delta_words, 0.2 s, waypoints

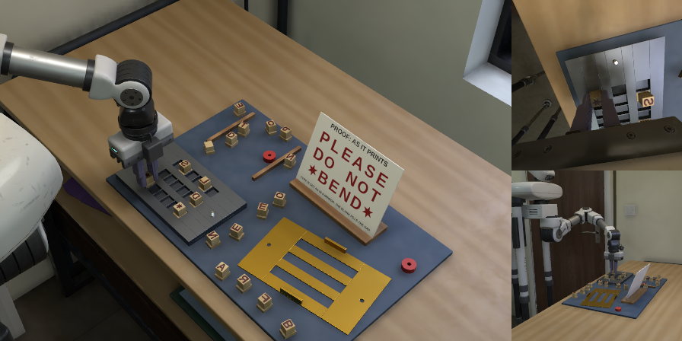R -207 994 950, 0 100 -1, 74 0 67, 16. Base. Camera 1036, 0 72 70, 100 0 0

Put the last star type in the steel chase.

R down 4 tipaway 0 open 14 B500500500
